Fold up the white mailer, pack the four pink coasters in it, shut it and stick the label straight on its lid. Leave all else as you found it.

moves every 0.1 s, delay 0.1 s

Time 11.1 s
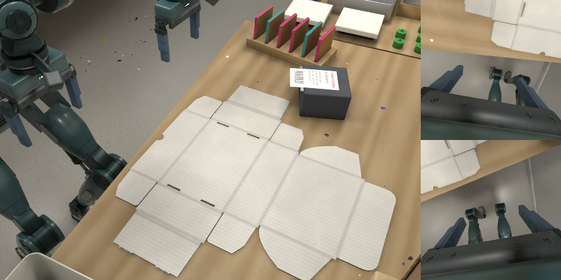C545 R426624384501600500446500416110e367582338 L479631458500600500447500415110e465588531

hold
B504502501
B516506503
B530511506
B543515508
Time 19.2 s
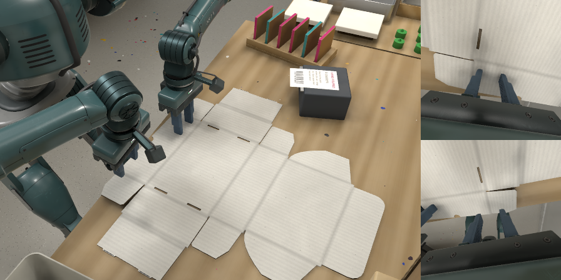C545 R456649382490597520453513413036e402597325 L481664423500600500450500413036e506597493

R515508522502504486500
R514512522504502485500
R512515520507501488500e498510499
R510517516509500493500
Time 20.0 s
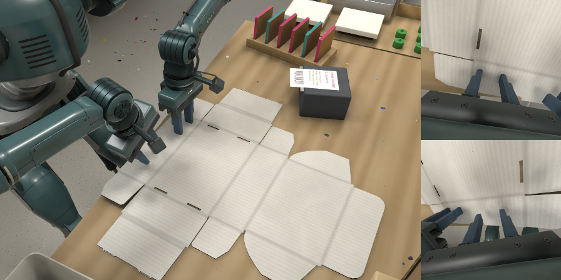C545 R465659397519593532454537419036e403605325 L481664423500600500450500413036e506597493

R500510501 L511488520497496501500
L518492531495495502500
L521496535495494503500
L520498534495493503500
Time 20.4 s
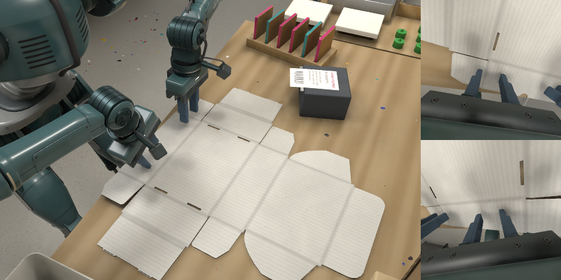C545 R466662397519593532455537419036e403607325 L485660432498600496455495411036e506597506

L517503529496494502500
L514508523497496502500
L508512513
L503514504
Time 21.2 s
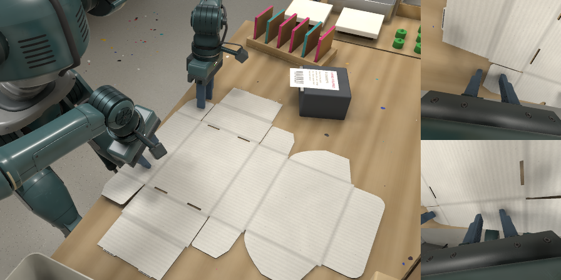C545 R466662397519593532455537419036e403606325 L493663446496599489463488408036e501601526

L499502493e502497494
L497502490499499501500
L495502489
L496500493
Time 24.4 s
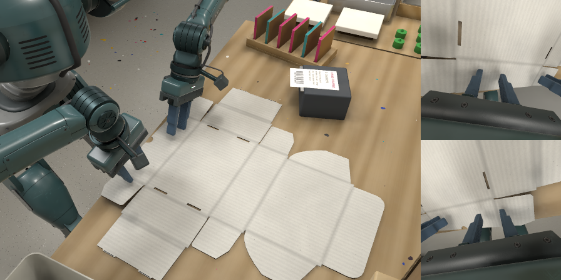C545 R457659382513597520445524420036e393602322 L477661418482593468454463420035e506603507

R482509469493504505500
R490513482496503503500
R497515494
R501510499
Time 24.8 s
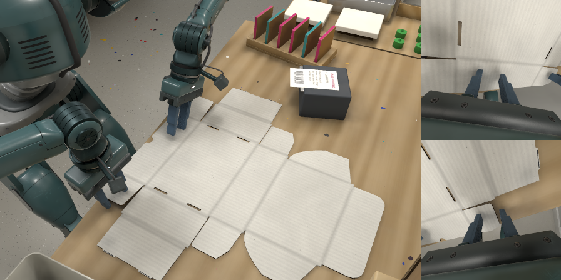C545 R450662369508599510439513422036e384602320 L477661418482593468454463419035e506603507

R501504500
hold
hold
R502503502
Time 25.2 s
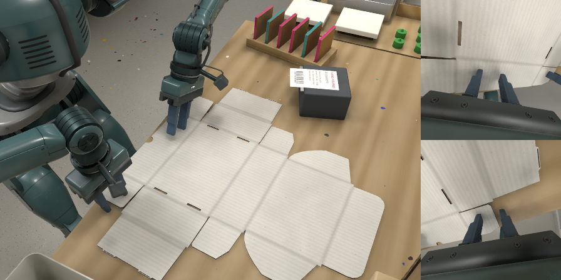C545 R450664369508599509439512422036e384602320 L477661418482593468454463420035e506603507

R504503505500501500500
R506502508
R506502510
R505501507
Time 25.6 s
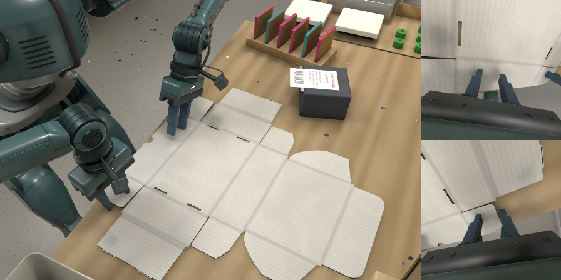C545 R451664371507599508438511422037e387602320 L477661418482593468454463419035e506603507

R503499505503500501500
R503496504506500506500
R503491505508500511500
R504488505507502509500
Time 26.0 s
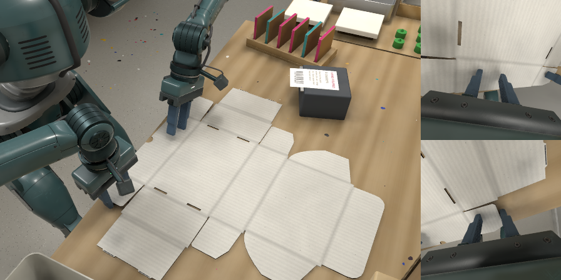C545 R451663371500599512437510423038e389602321 L477661418482593468453463419035e506603507

R505487506505503505500
R506487507503501503500
R506487509503498502500 L500507499499500501500
R506488510505493502500
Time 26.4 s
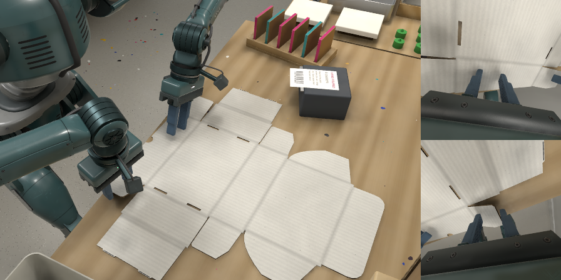C545 R452657373491598517435507424038e393600322 L477661418482593468454463419035e506603507

R505489510506488503500
R505489510505485501500
R505489511503486497500e510494504
R508489514500493495500
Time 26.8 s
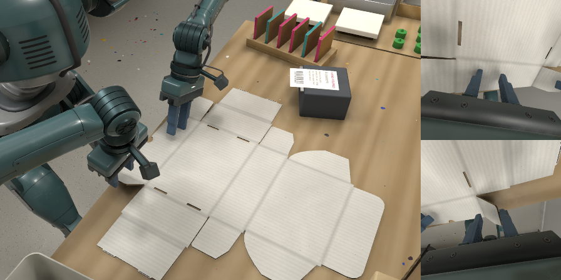C545 R454652377485596522450511414036e398600323 L477661418482593468454463420035e506603508

R511491517498500494500
R514496521499504491500
R515502523500505488500
R514508523502504486500
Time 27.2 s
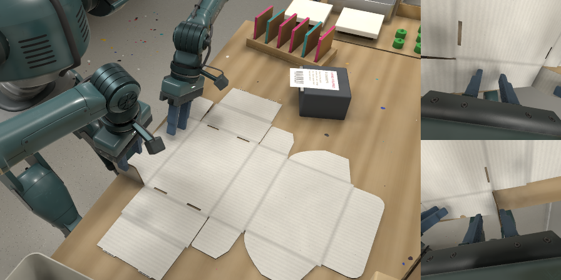C545 R458649385497598520451516414036e402597325 L477661418482593468454463420035e506603508

R514512522504502485500
R512515520507501488500
R510518516509500493500
R507519511508500496500e498512499
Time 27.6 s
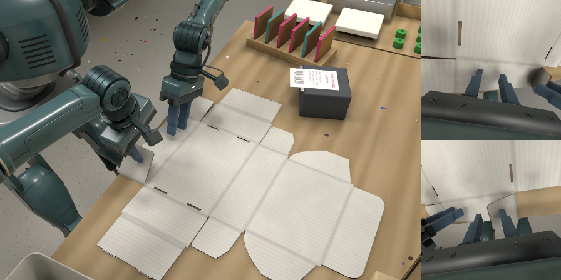C545 R464654395516595527453531417036e403601325 L477661418482593468454463420035e506603507

R505518507505500498500e498509499 L500506500
R503517503 L503498504501499500500
R501517501 L507490511502498499500
R500514500 L515490525505496497500
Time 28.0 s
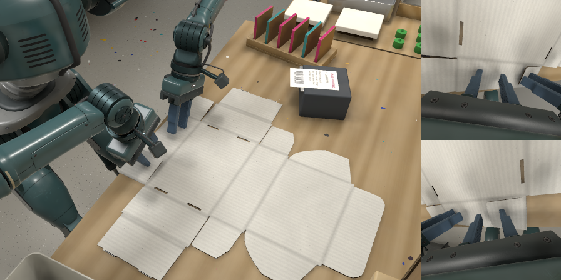C545 R465660397519593533455538419035e403606325 L477660419482593469454464419036e506602508

L523496536509495496500
L526500542511494496500
L525501541510494495500
L524505538509495495500
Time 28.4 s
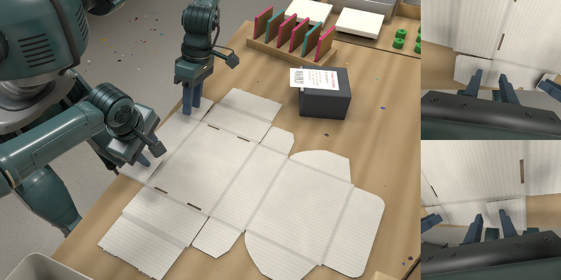C545 R465660397519593532455537419035e403606325 L486658435490597480459478411036e503599518

L520509531508496497500
L511513517505497498500
R500513501501500500500 L504516505
L501511500
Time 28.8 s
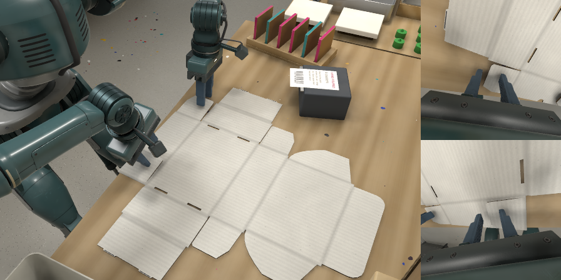C545 R465660397519593532454537419035e403606325 L493662446496599488464487408036e500600527

hold
L501504499
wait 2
L501503497500499501500
L501502495
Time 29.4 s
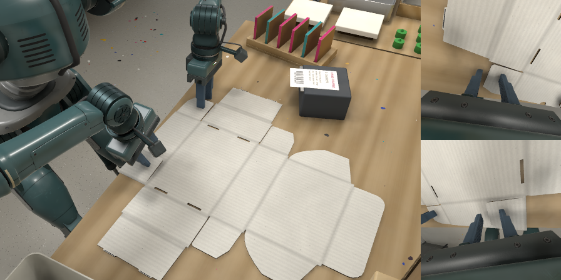C545 R465660397519593532455537419035e403606325 L493663446496599489464488408035e500600526

L499502492
L497502490
L497500492
L499499495500500502500
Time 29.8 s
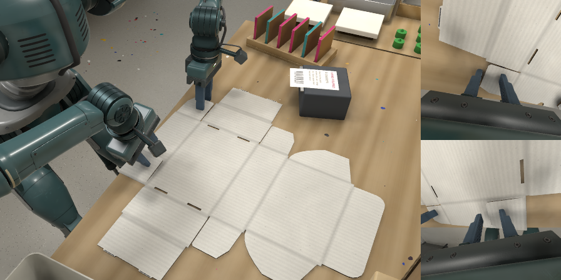C545 R465660397519593532455537419035e403606325 L492663444496599490464489407036e501600524

L500495497503499507500e502495493
L500491496506499512500e504495488
L499488495505498510500e503494490
Re500504500 L499487494502497506500
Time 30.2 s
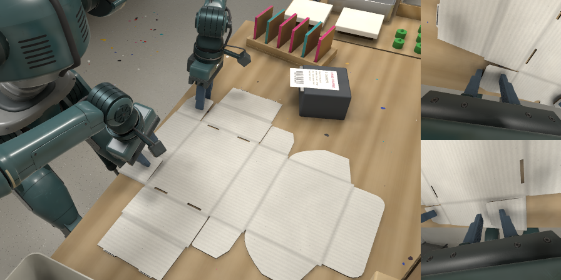C545 R465660397519593532455537419035e403606325 L492661443486599495466491406037e503599521

L498487493501499504500
L497487492501502504500
L496488492501507506500
L495489492500512507500
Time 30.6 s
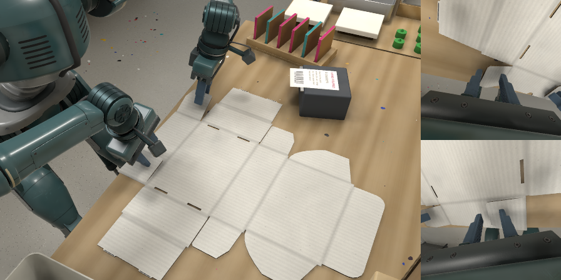C545 R465660397519593532455537419035e403605325 L491656441479598498468492406036e503596517

L494489492498515504500
L493489491496514501500
L492490486496507497500
L491491482496500495500
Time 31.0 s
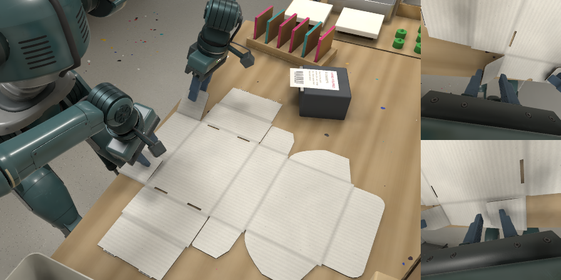C545 R465660397519593532455537419035e403605325 L488651438474596501450487414036e505596513

L489496477493496494500
L488502475490495495500
L487508476487496495500
L488512478485498496500
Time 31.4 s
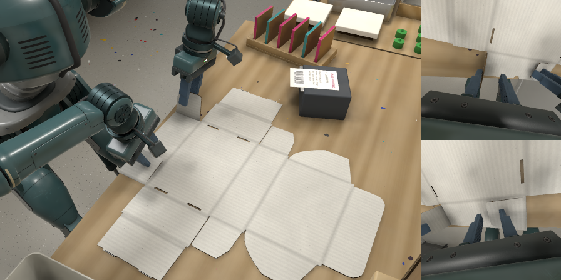C545 R465660397519593532455537419035e403605325 L483649429482598490452483414036e505594508

L489515480487500501500
L491518483489500504500
L494520487492500504500
L496519493496500503500
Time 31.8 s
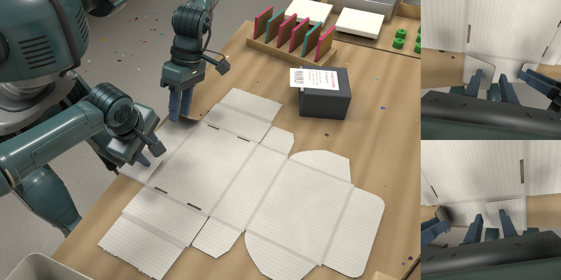C545 R465660397519593532455537419035e403605325 L478655420484594471453467418036e506600509

L499513496
L500507498e501499499
hold
hold
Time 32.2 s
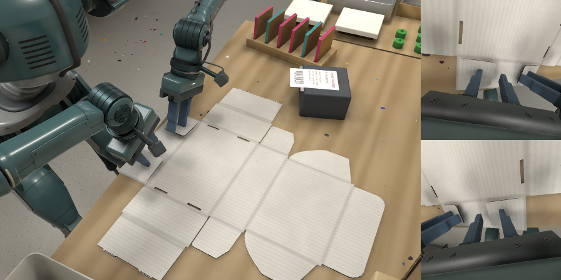C545 R465660397519593532455537419035e403605325 L477660418482593467454463419036e506603508

hold
R500500500501500501500 L500495500
R499488497500500502500 L501487501501500500500
R495478490495500503500 L505480508505500497500
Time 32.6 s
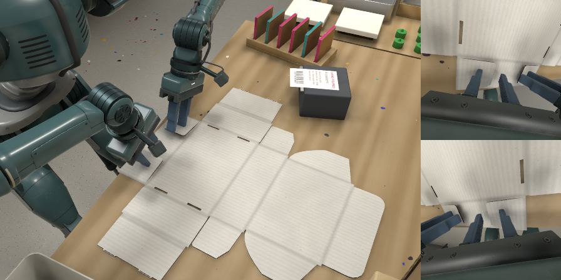C545 R465660397518593532454537419036e403605325 L477659418482593468454463419036e506602508

R490476483491500506500 L509478516510500495500
R487481478491499512500 L514482523515501498500
R488486474494498516500 L518487523517501502500
R505494471494499509500 L528495510511501499500
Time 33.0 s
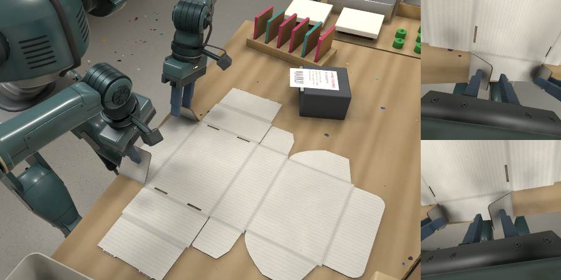C545 R462651391508597522451523416036e403598325 L480650425485597481452476415036e505596508

R526502471493500499500 L539502494503501493500
R541508474492500496500 L550507488499501492500e501500493
R550511476493500497500 L557510489499503494500e501502492
R554513479494500500500 L560512491499504496500e501505491
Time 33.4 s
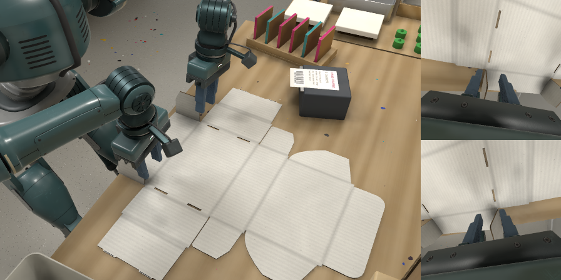C545 R471650378503599512451512414036e408596328 L497650425491599490450487414036e506594505

R556514481495501502500 L560512492500505498500
R557513483495500502500 L560512493500506499500
R554514484495500502500 L557512494500506499500
R542518487496500501500 L546515495499504499500
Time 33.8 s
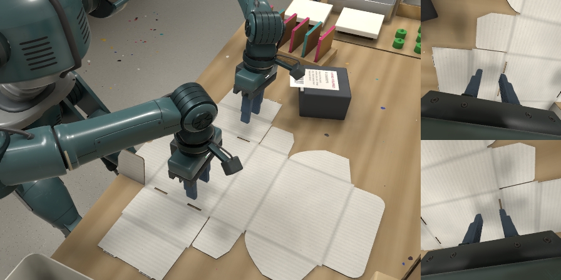C545 R495656370501600504451504413036e424599339 L523655422492599490443488418036e506597499

R528521492 L532517496499503499500
R514520496499500499500 L517518497
R505517499 L506516498e500503494
R501511500 L500510499e500500499
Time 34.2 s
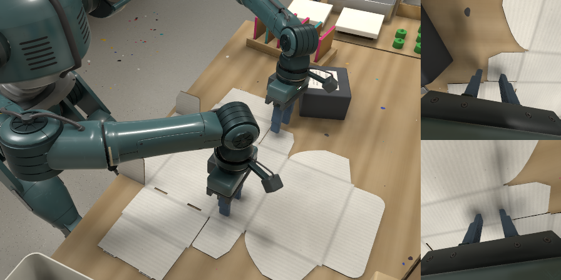C545 R508663366500600501451500413036e434603350 L538662420492599490440487421036e507602492

L501504499500500500500
L501503500
hold
hold
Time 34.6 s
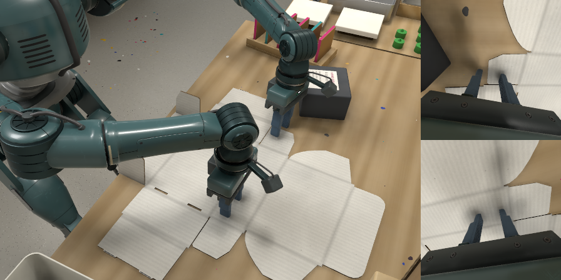C545 R508663366501600500450500413036e435603350 L537664420493599490439488422035e506602491

L499503496
L497502492500501500500
L495502489
L496502489
L498501493
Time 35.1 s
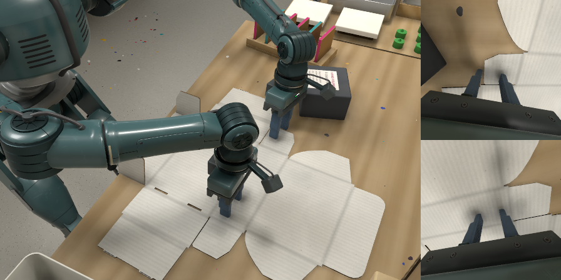C545 R508663366501600500450500413036e435603350 L536664418493599491439488422036e506602489

L498499494498501500500
L498495495495501494500
L497491494492501489500
L496488494493503491500
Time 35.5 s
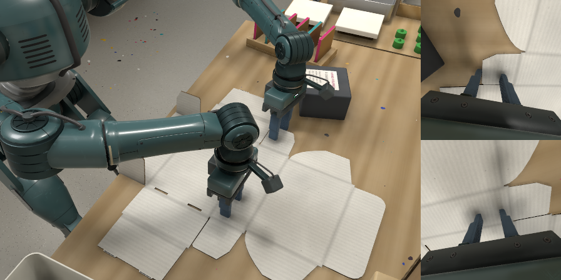C545 R508663366500600500450500413036e435603350 L536663417497599489438490422037e507601491

L495487493496504495500
L495487491497503497500
L494487490496500498500
L495489488495494498500
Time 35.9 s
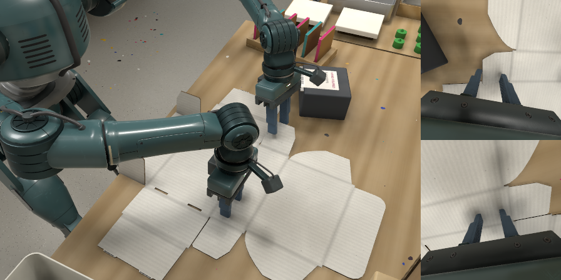C545 R508663366501600500450500413036e434603350 L535657416509598483435493424038e507599496

L498491490494487497500
L499489490495485499500e499492501
L497489489497486503500e499491493
L494490485501493506500
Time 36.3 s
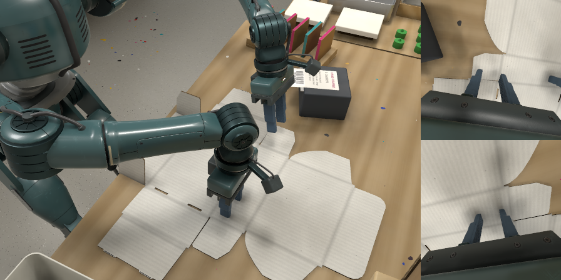C545 R508663366501600500450500413036e434603350 L534652412515596478447489416036e506596496

L491492483503500507500
L488497478502504509500
L487503476500505511500
L488509476498504513500
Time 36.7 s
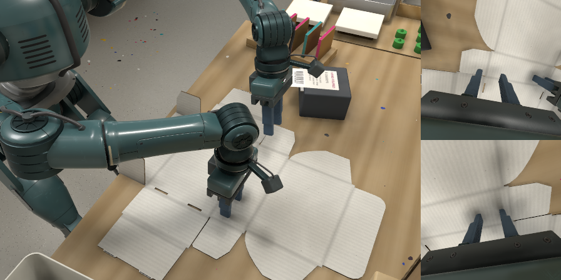C545 R508663366501600500450500413036e435603350 L529648404506598480452485414036e506595487

L488513477496502515500
L490516480494501512500
L492518483492500507500
L494518488493500504500
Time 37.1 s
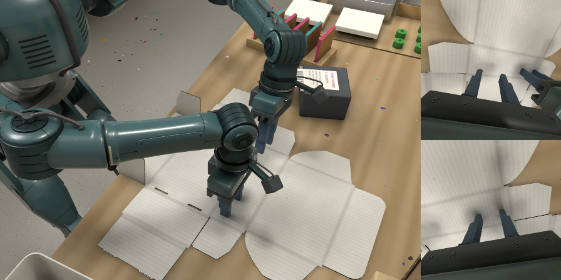C545 R508663366501600500450500413036e435603350 L524653394486596474453471417036e505601478

R500509500 L497518493496500502500
R498501497 L499519496498500501500e500506499
R495492492501498500500 L500518498e500505498
R488489480503496499500 L500510499
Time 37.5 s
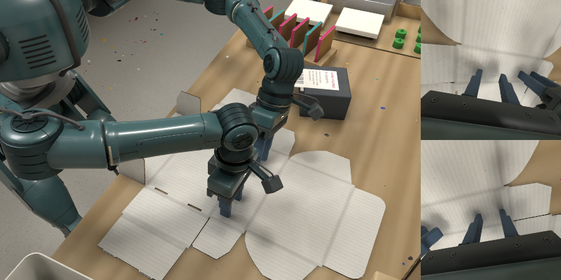C545 R508663365500600500450500413036e434603350 L522661391482593468454463419036e505607478

R483492469505494498500
R481496463506493497500
R480498464506494497500
R483503470504495498500e477501480
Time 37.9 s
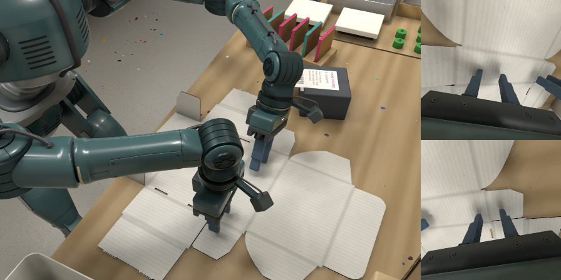C545 R501660353503600506458507410036e425602340 L522661391482593468454463419035e505607478

R487508477503496499500e485501488
R493512487502497500500
R498515495
R500510499
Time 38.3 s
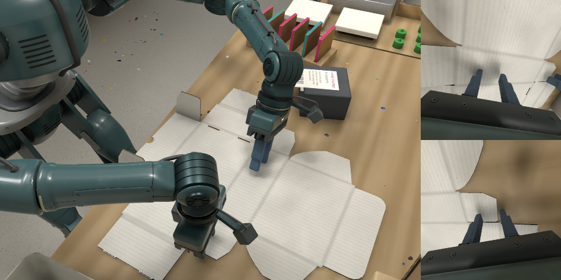C545 R495662343505599511464512408036e418603333 L522661391482593468454463419035e504606478

R501505499
hold
hold
R502504501
R503503503500499500500
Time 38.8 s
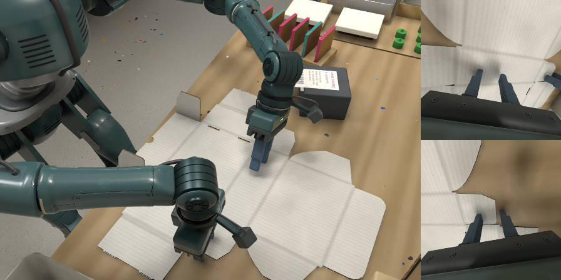C545 R495663343505599511464512407036e418604334 L522661391482593467454463419035e504606478

R505502506
R506502509
R505501507
R503499505501499499500
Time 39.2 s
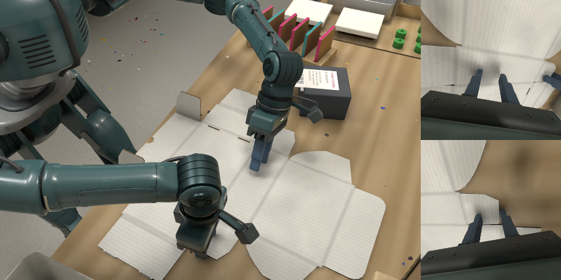C545 R496663344504599510464511407038e419604334 L522661391482593468454463419035e504606478

R503495504498499493500
R503491505494499487500
R503488506495498489500 L499508499
R504487507498496494500
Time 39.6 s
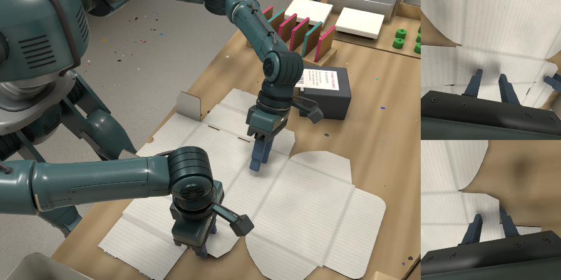C545 R496661345514599505466509406038e414603331 L522661391482593468454463419035e504606478

R505486508499498496500
R506486510499501496500
R507488510500507494500
R508490508501512493500
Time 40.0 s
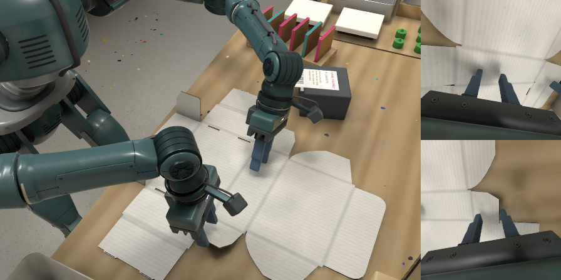C545 R497655347521598501467508406037e412600330 L522661391482593468454463419035e504606478

R508489505502515496500
R508489508503514500500
R509490513504507503500
R511492518504500505500
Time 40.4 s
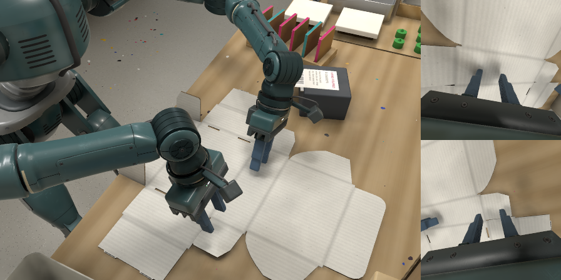C545 R500651351526596499450512414036e413598331 L522661391482593468454463419035e504606478

R513497521507495506500
R514502523510494506500
R514508522513496505500
R514512522515498504500
